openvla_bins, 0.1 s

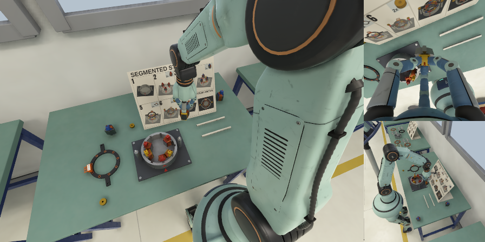R 11 -58 658, 1 55 83, 84 45 -31, 8, tips 0 -14 146, 11 8 146, -8 4 145. Base. Camera 698, 0 -56 -83

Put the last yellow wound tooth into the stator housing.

110 139 121 128 128 127 0 128 128 128 128 128 128 128 128 128 128 128 128
